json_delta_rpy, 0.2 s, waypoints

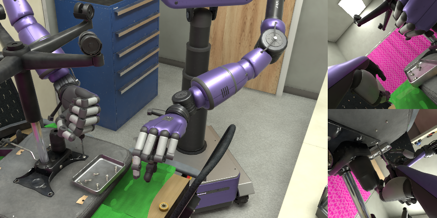R 622 -721 939, 82 -48 31, 56 78 -27, 0, tips 61 114 179, 36 74 111, 10 66 113, -18 66 103, -39 65 96. L 753 -479 793, 57 -42 -71, -52 49 -70, 25, tips 26 -46 218, 37 -119 220, 3 -76 130, -18 -70 116, -37 -69 104. Camera 1647 -705 1605, -81 26 -52, 29 96 2

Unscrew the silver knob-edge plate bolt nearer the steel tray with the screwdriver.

{"right": {"position": {"x": -2.6, "y": -4.0, "z": -6.1}, "rotation": {"roll": -11.3, "pitch": -0.7, "yaw": 4.5}, "thumb": {"thumb_x": -0.5, "thumb_y": 1.0, "thumb_z": -0.6}, "index": {"index_x": -0.5, "index_y": -2.1, "index_z": -5.0}, "middle": {"middle_x": -0.7, "middle_y": 16.7, "middle_z": -2.3}, "ring": {"ring_x": -0.1, "ring_y": 0.1, "ring_z": -0.3}, "little": {"little_x": 0.6, "little_y": 0.9, "little_z": -0.6}}, "left": {"position": {"x": -0.4, "y": -1.1, "z": -1.2}, "rotation": {"roll": 0.0, "pitch": 0.0, "yaw": 0.1}, "thumb": {"thumb_x": -0.8, "thumb_y": -0.8, "thumb_z": -0.9}, "index": {"index_x": -1.5, "index_y": 0.4, "index_z": -0.2}, "middle": {"middle_x": 0.0, "middle_y": -0.3, "middle_z": 0.3}, "ring": {"ring_x": -0.1, "ring_y": -0.1, "ring_z": 0.0}, "little": {"little_x": 0.7, "little_y": 0.0, "little_z": -0.1}}}
